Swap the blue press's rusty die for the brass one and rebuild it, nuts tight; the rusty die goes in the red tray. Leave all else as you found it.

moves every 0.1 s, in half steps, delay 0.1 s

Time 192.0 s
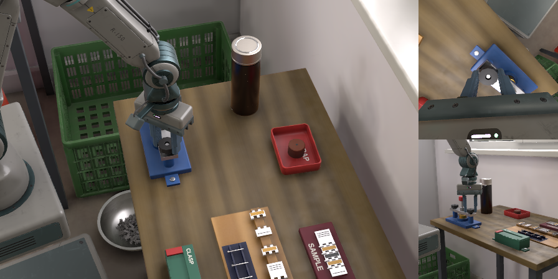C549 R477776484500600500420500560035e423649473

R501502502500622500500
R501502502502622499500e496502529
R501502502502620499500
R501502502502620499500
R501502502502620499500
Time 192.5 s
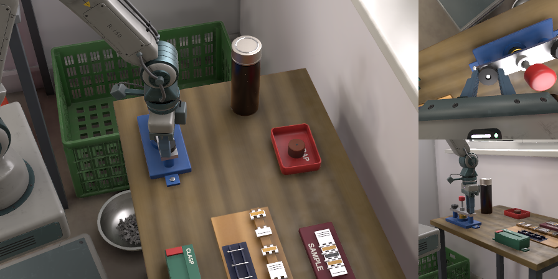C549 R477776484500600500519500598035e422649480

R501502502502620499500
R501502502502620499500
R500502500502620499500
R500502500502620499500
R500502500500622500500
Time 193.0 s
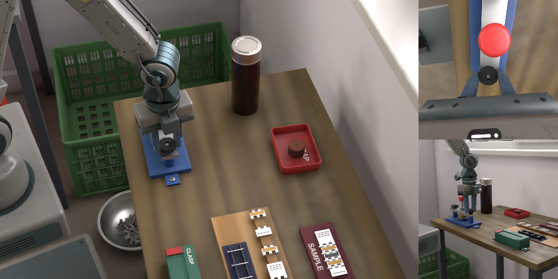C549 R477776484500600500597500526035e420650487

R500502500500622500500
R500502500500620500500
R500502500500620500500e493516545
R500502500500620500500
R498502501500614500500
